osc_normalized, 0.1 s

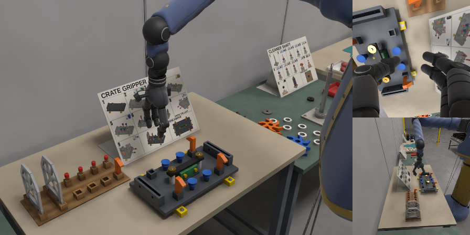R 708 -263 199, 4 -3 -100, 70 -71 4, 46, tips 0 -35 177, 15 34 178, -15 33 178. Base. Camera 272 827 919, 27 -82 -50, -95 -32 1

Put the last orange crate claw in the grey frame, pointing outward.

[0.122, 0.111, -0.018, 0.007, 0.006, 0.000, 0.40, 0.000, 0.000, 0.000, 0.000, 0.000, 0.000, 0.000, 0.000, 0.000, 0.000, 0.000, 0.000]
